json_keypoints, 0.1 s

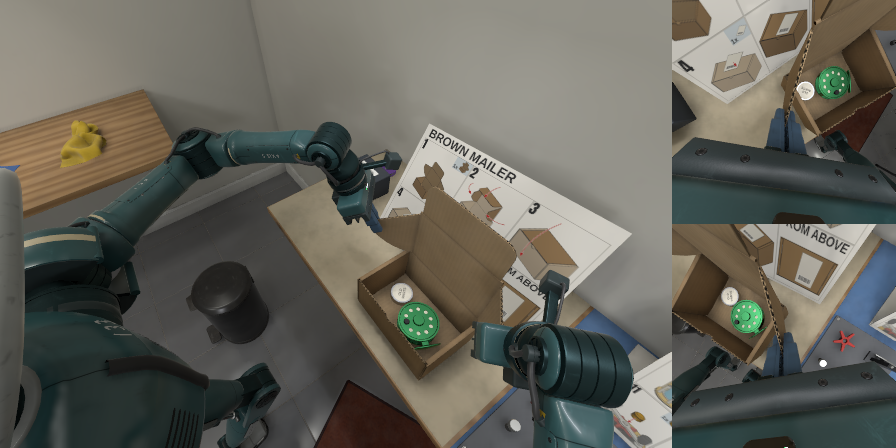R 557 -191 1001, 30 28 -91, 70 -71 1, 2. L 551 101 1001, 30 -30 -91, -69 -73 1, 2. Base. Camera 279 -202 1502, 32 55 -77, 83 -55 -5
{"right": {"points": [521.5, -224.3, 1110.6, 549.7, -182.8, 1001.1, 565.2, -198.6, 1001.3]}, "left": {"points": [515.1, 136.8, 1110.1, 543.6, 93.3, 1001.4, 558.8, 109.5, 1001.2]}, "base": [0.0, 0.0, 0.000]}

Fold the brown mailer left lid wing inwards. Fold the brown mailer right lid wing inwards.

{"right": {"points": [510.4, -208.3, 1111.0, 544.6, -172.5, 1001.2, 556.3, -189.1, 1001.3]}, "left": {"points": [503.4, 119.3, 1109.2, 537.6, 83.3, 999.5, 548.8, 100.3, 999.3]}, "base": [-0.1, 0.0, 0.000]}
